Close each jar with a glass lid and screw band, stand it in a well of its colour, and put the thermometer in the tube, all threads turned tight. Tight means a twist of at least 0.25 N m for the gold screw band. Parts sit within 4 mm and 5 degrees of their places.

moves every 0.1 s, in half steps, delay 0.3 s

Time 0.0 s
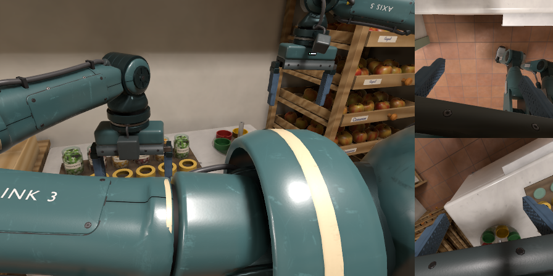C526 R552545391499600500401499488110e624502374 L466578349499600499599501513110e436529281

hold
B503499495
B511498484
B523496468
B534493453
B542491441
B547489434
B549488430
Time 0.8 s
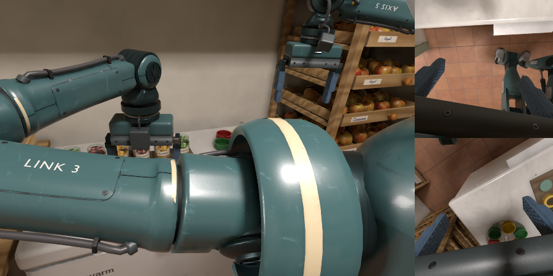C526 R559545398500600501400500494110e629502376 L471578362500600500600500506110e437529292

B549488429
B546490434
B541491442
B532493454
B522495468
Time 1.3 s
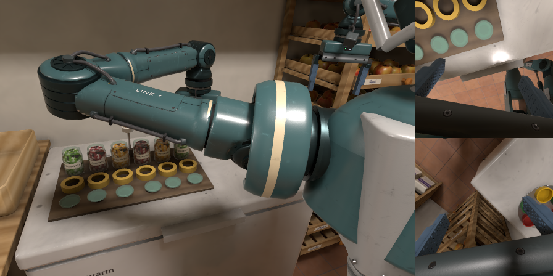C526 R592545424499600500402499520110e652502384 L497578411499600499598501481110e446529350

B510498484
hold
hold
hold
hold
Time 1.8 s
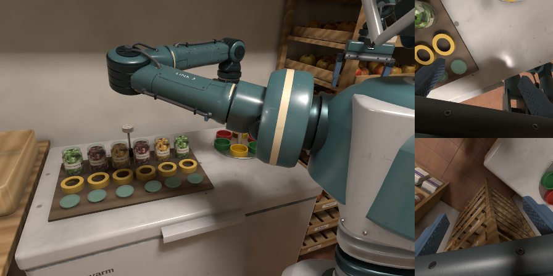C526 R611546433499600500405499532110e668502386 L515578432499600499595501469110e458529384

hold
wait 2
L499500502
L494498504
L487496508502500501500e496502492
L480494514e498506495
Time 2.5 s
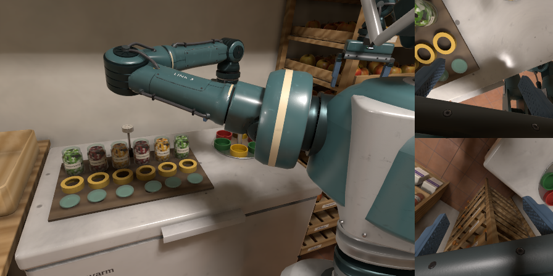C526 R610545432500600500405499532110e668502386 L514578432499600500595501469110e458529383

L472494520504500501500e498506493
L462492523e496504488
L453490526503498503500e496506488
L448490526503498503500e495506485
L442492526503500503500e493510483
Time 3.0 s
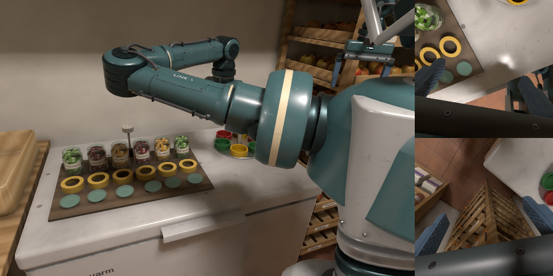C526 R610545432499600500405499532110e668502386 L510577435499600501595501469110e458530382

L439492523e493512483
L435494521501498503500e493514483
L434498517e494522487
L434500513e494524487
L437502509e495520485
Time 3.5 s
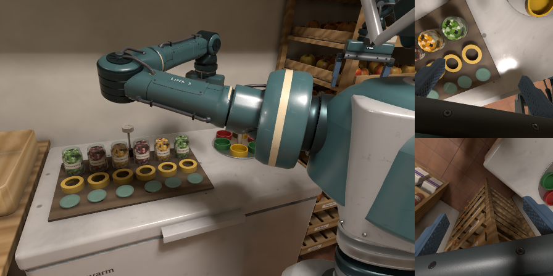C526 R610545432499600500405499532110e668502386 L495574441497600503595504470110e456532378

L439506506498500499500e496520488
L446508504e497518490
L453510502496502499500e498516495
L460510500e498516495
L468508499499502497500e498514495
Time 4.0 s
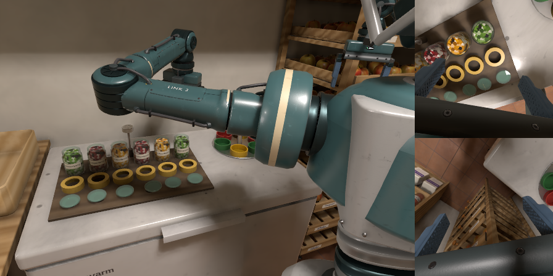C526 R610545432499600500405499532110e668502386 L478575444498600503596503471110e455537374

L475508498e499510497
L482506498498500499500e499508497
L490504499
hold
hold
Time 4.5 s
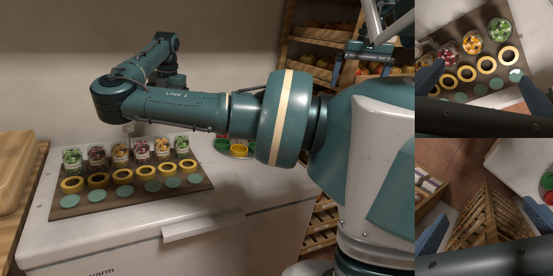C526 R610545432499600500405499532110e668502386 L468577443500600501595500469110e455541372

hold
R492502499499504504500 L497512503500504500500
R484504498497508509500 L493526508500508500460
R472510496491516518500 L489544513500512500460
R462514495489522524500 L487560519500514500465
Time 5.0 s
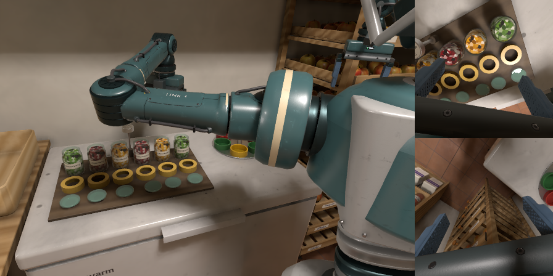C526 R610545432499600500405499532110e668502386 L467578443500600500595500469110e455542372

R457516495489524526500 L486566521500516500500
R457516495488524528500 L487562519500516500500
R457518495488524528500 L489546513500512500500
R457520495488522528500 L493528508500508500500
R457520495488522528500 L496512505
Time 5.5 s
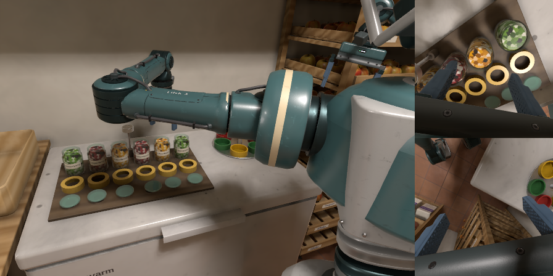C526 R601549431480598494414485548110e669507388 L463592447500600500590500457072e455541373

R457522495489524526500 L499504502
R457524495489524526500e516526503
R459524496488524528500e516528503
R458526498488524528500
R458528498489522526500
